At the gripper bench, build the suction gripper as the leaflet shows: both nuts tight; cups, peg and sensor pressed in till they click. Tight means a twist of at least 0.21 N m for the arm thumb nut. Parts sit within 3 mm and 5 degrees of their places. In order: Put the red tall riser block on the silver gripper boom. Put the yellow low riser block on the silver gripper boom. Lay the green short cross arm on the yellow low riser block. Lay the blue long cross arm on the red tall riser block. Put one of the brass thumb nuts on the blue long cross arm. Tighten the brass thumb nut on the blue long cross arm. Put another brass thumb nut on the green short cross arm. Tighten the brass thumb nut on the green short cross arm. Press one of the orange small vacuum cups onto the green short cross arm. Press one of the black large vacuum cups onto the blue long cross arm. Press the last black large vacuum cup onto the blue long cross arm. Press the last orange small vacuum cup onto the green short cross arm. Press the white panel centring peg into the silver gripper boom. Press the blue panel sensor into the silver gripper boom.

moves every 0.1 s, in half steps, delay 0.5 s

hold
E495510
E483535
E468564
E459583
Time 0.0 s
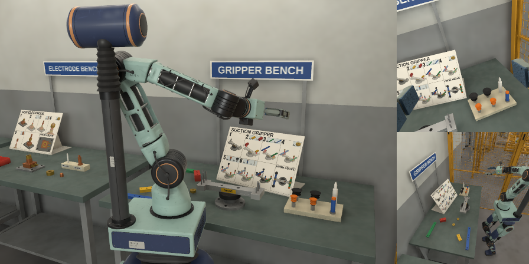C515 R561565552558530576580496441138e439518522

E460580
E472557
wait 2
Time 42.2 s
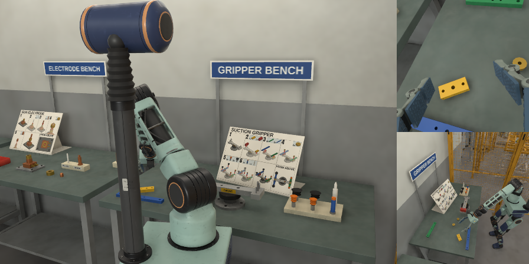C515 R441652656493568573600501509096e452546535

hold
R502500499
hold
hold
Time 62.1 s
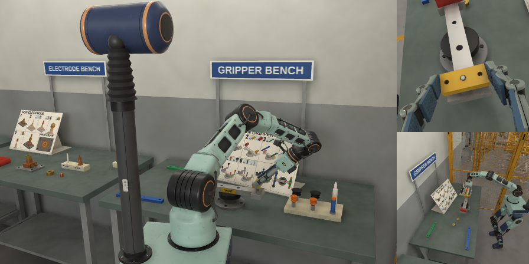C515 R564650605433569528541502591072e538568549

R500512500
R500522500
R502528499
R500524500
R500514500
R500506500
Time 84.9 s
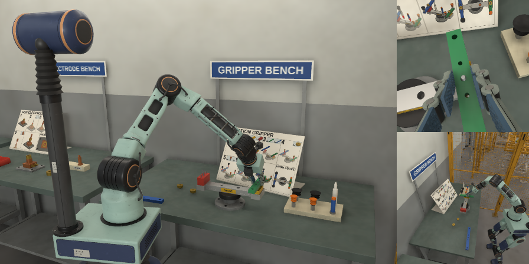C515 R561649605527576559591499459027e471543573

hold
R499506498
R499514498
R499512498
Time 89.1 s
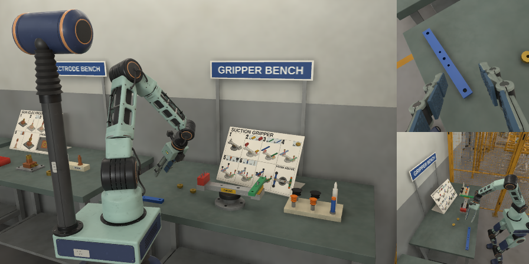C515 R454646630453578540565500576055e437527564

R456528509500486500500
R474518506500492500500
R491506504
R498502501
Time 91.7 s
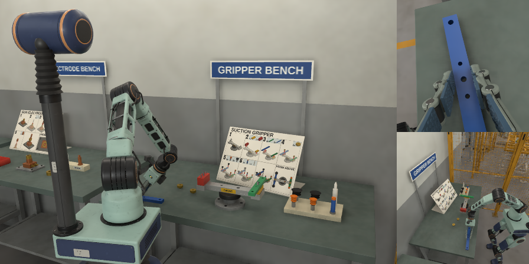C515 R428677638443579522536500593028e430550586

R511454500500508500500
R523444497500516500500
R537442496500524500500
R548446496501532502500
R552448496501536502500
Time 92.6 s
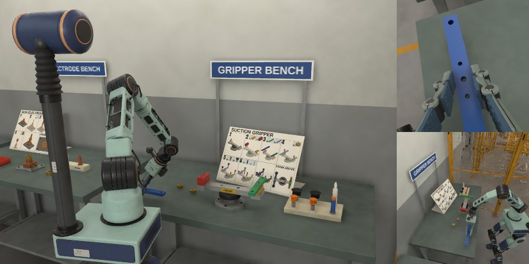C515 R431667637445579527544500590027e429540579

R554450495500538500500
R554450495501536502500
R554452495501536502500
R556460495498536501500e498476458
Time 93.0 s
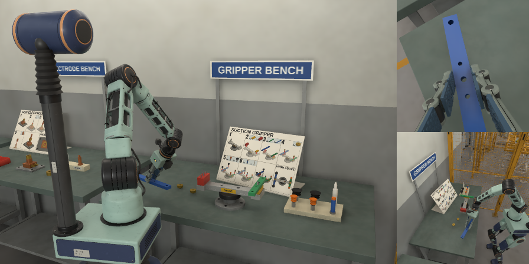C515 R444654637456579543570500572027e431531569

R559464496500536500500
R563472496500538500500
R564480493500538500500
R569486494500536500500
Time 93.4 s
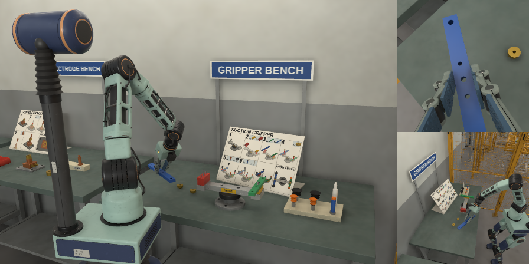C515 R456643636470579554587500549027e432523557

R571492493500536500500
R573498494500538500500
R573500494500538500500e494506513
R574500491500538500500
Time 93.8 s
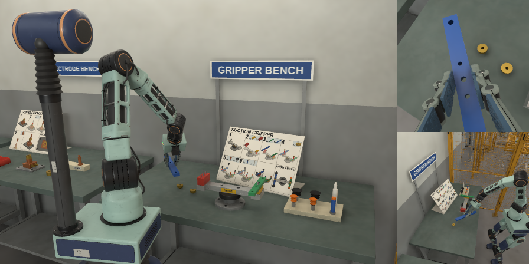C515 R469635635486579560597500522027e432518549

R571500493499536498500
R562500494500532500500
R552500494500526500500
R535500495500516500500
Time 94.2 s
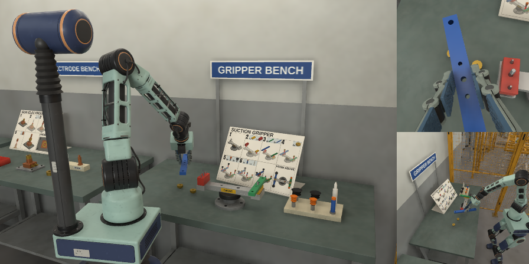C515 R484633633503579561600500494027e433517547

R520500496499510498500
R510504498
R502508499502502499500
R500512500
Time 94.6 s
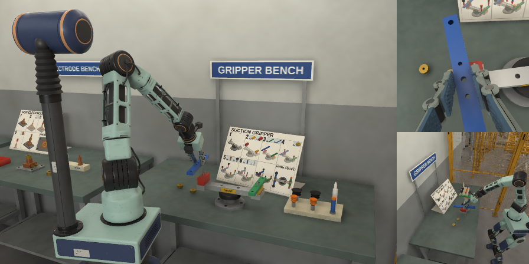C515 R500633632520579558595500468027e433519551

R499512498500500500500
hold
hold
R498498501
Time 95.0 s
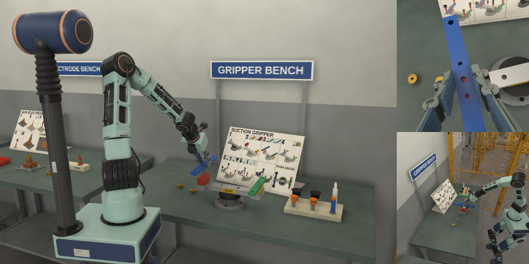C515 R505634631525579556591500459027e433521554

hold
hold
hold
R495502504
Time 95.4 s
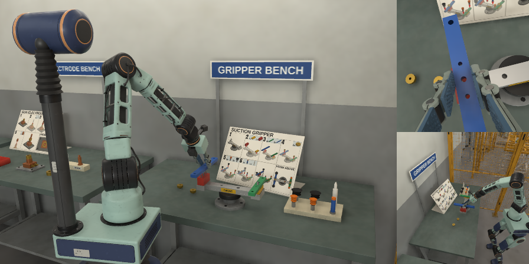C515 R505637631525579556591500459027e433521556

R491504510499500498500
R491506515
R492506512497502499500
R496510506
R498516501
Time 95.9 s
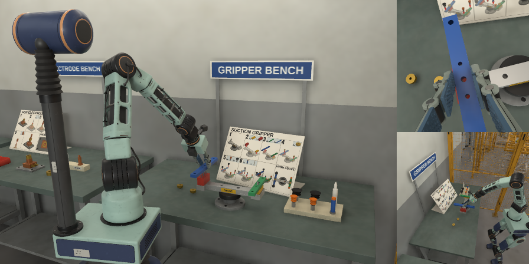C515 R505637631525579556591500459027e433522556

R501520497
R500520500
R500510500
hold
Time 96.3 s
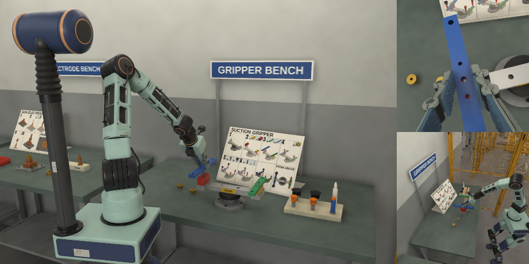C515 R503638634527579555591498458027e431523558

hold
R500500500
R500502500
R499504498
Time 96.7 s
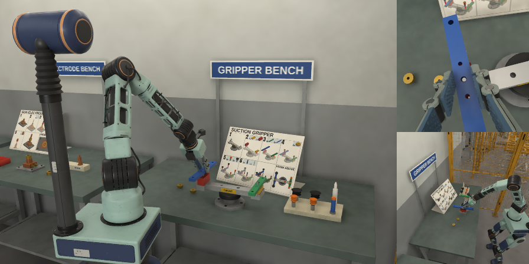C515 R503643634526579555591499458027e431525561

R499504498
R499504498
R500506500
R500508500
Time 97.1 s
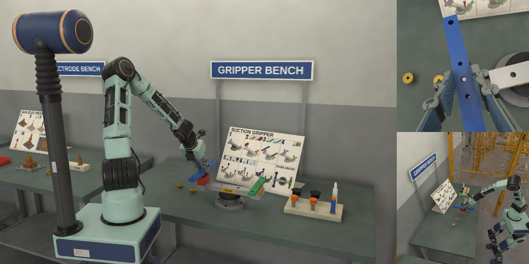C515 R503643634526579555591498458027e431525562

R500510500
R500512500
hold
hold
R500510500
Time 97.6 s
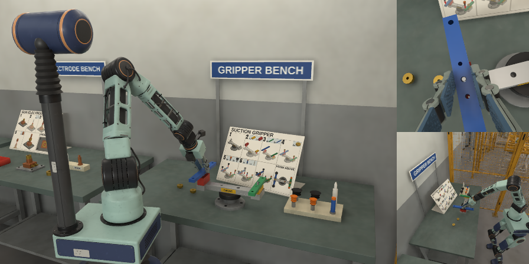C515 R503643634527579555591498458027e431526562

R500506500
R502504499
hold
R501502497
hold
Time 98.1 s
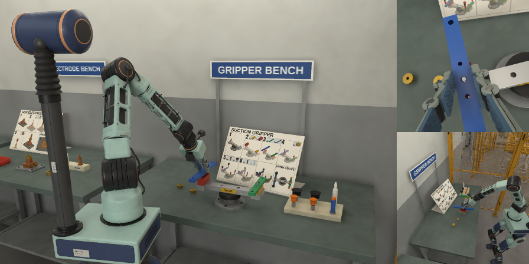C515 R503643634527579556591498458027e430526563

R502502499
R502498499
R502498499
R500500500
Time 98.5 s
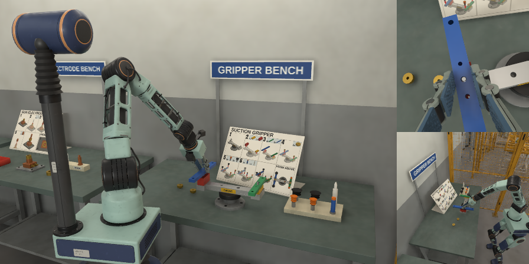C515 R503643634526579555591499458027e431526562

hold
R498502501
hold
hold
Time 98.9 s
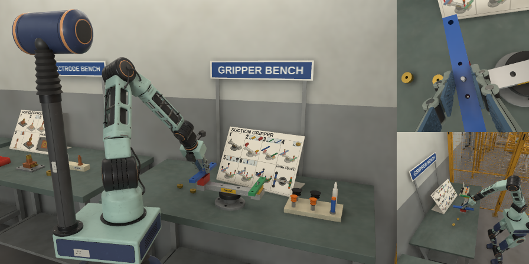C515 R504644634526579555591499458027e431526562

hold
R500508500
R500516500
R500512500
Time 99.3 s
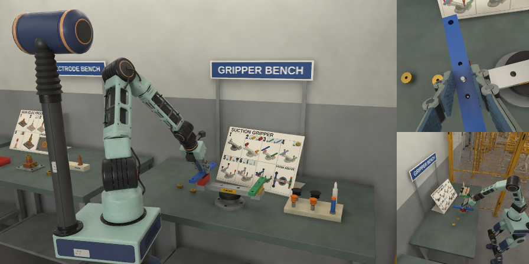C515 R504644634527579555591499458027e431526563

R499504498
hold
hold
R500504500500500500518
hold
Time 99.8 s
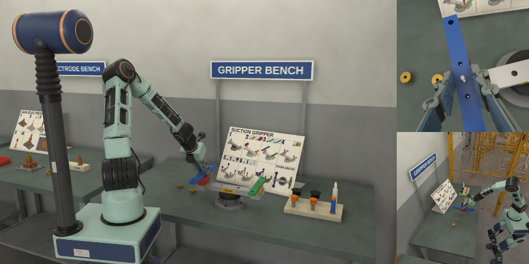C515 R504646634526579555591499458028e430527565

hold
hold
R499500498
hold
hold
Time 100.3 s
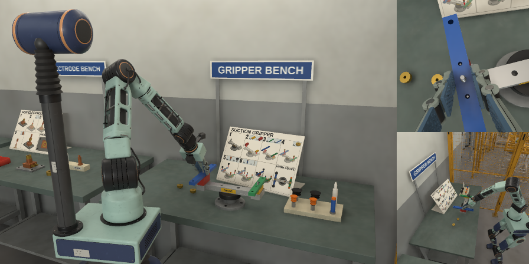C515 R503646634527579555591498458028e430528565

hold
R498484494
R493464492498498501507e503474460
R485442500494496502500e497468450
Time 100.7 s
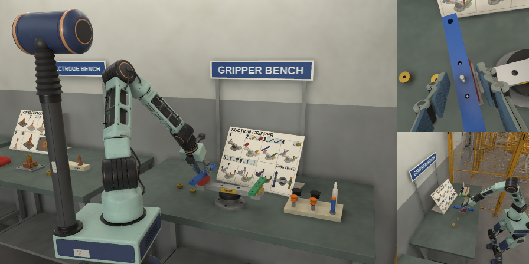C515 R504647634527579555591498458046e430528565

R479430513493494505500e486474454
R472434533488488507500e470494484
R463450547480484508500
R461478557475482508500
R459510558475482508500
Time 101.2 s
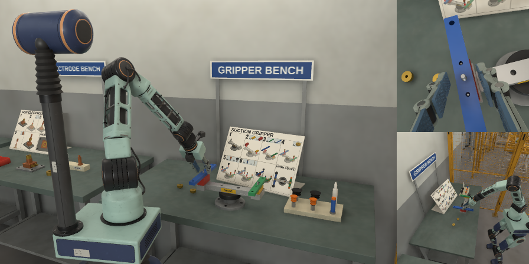C515 R503643633526579555591499459047e430525561

R459542560475482508500
R458566560474482506500
R457578559474482506500
R457582559476482505500
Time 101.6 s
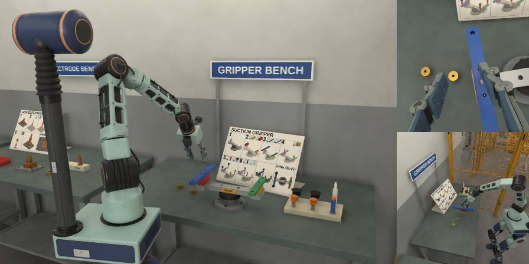C515 R496629638518586548594499466053e424524558

R459582560476482505500
R459578560476482505500
R463570552479484502500e516596556
R470558542486486502500e511586543
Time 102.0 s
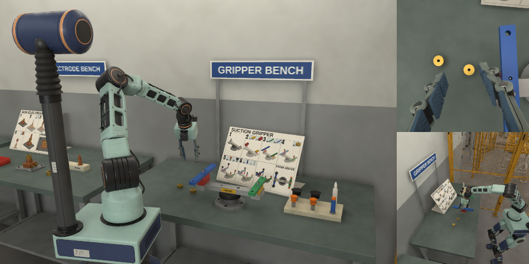C515 R488637651508595530598499479053e421537574

R478540531490490502500
R489524520494496500500
R493512509498498501500
hold
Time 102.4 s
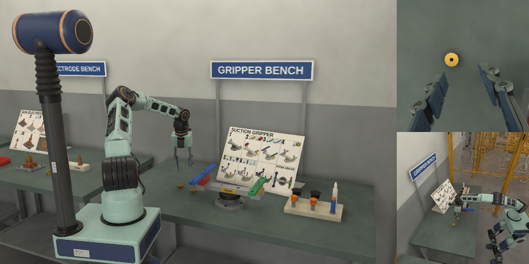C515 R479655664501599510600500493053e425557591

hold
R502504495500506500500
R503510490500512500490
R502522488500514500500
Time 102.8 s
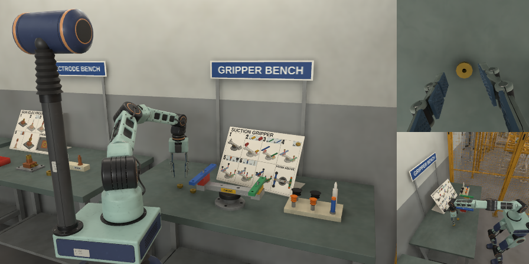C515 R474664670500600500600500500053e428573598

R502530488500514500500
R501540493500510500500
R501542497
R500534500
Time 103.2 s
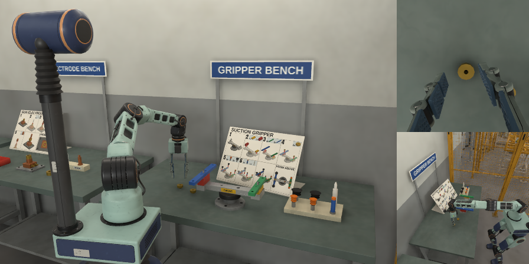C515 R473665671500600500600500500053e428573598

R500522500
R500510500
hold
R500500500
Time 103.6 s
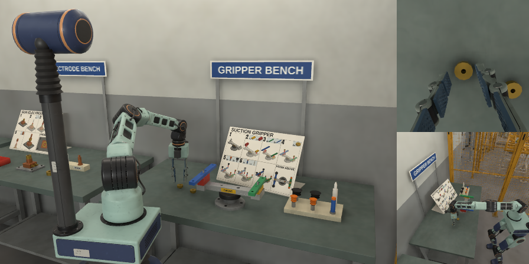C515 R474672668500600500599500489043e427574598

R500500500500500500477
hold
hold
hold
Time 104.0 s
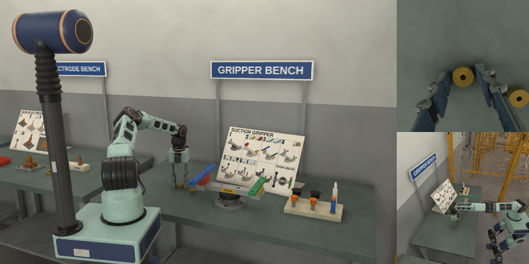C515 R474677668500600500599500489043e427577599

hold
hold
hold
hold
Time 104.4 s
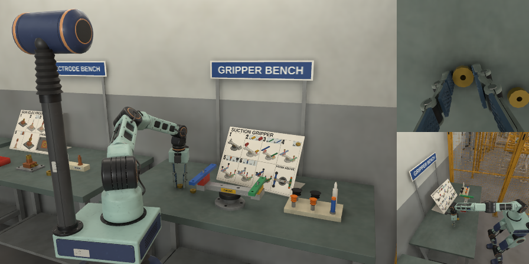C515 R474677668500600500599500489029e427577599

R500488500
R501474497500498500500
R506454493500494500500
R510438487500488500500
R517426478500478500500
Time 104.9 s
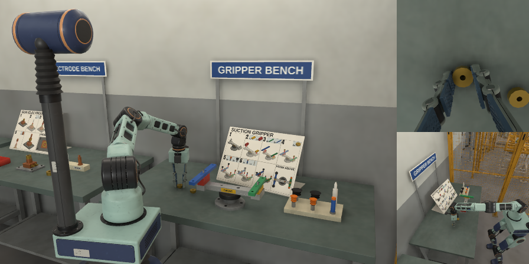C515 R474677668500600500599500489029e427577599

R525422466499470498500e497446477
R530422462499468498500
R530422462499466498500
R530422462500464500500
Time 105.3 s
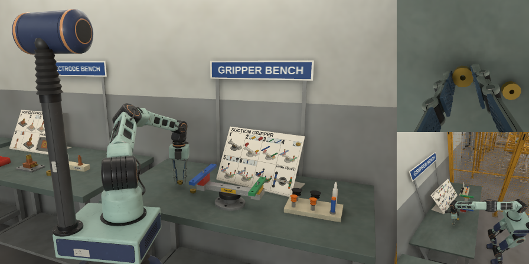C515 R475670667500600500600500492029e427573598

R532428461500466500500
R538438456499466498500
R540450449497466499500
R544462443499464498500
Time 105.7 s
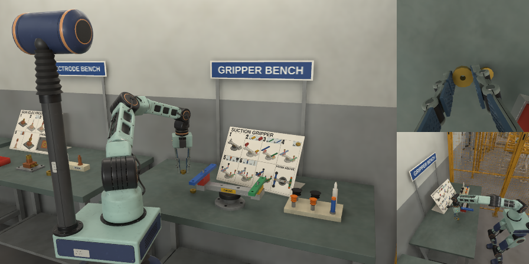C515 R480653660500600501599500514029e427561593

R549476441499466498500
R547488444499472498500
R541496451499474498500e515482483
R528500463497482499500e510490492
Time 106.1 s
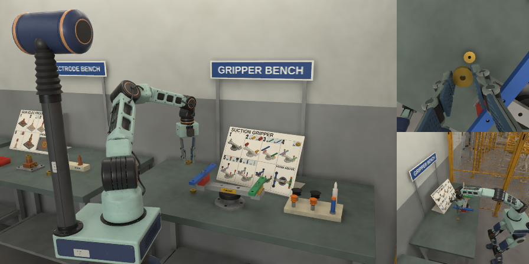C515 R488638651500600501592499540029e430549586

R519500477500482500500e510492494
R510500492499450498500
R501498497501414497500
R498496501501398497500
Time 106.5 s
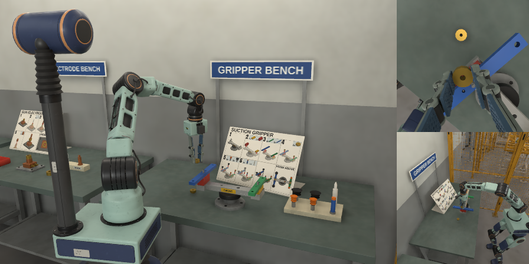C515 R498633638500600501579499561029e434541580

R500498500501394497500
R501500502501394497500
R500500500501394497500
R498498501501394497500
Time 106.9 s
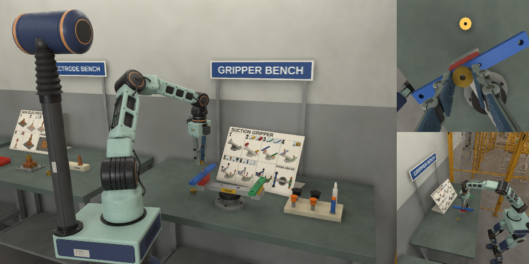C515 R501633634500600500556500583029e437538577

R498498501501394497500
R500498500501394497500e516490487
R500498500501394497500
R498498501501394497500
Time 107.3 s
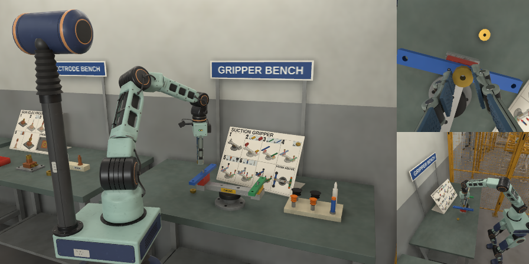C515 R501633634500600500479500598029e443535573

R500498500500394496500
R500500500500394496500
R499500498501394497500
R499498498501392497500
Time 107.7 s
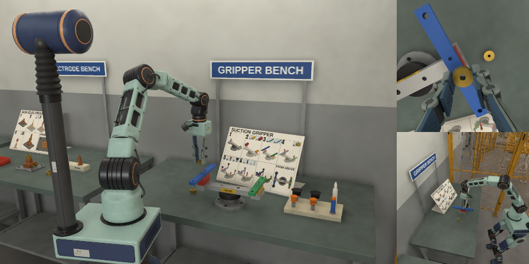C515 R501633634500600500415500552029e447532570

R500498500501394497500
R500500500501392497500
R501500502501392497500e515498490
R500498500501394497500
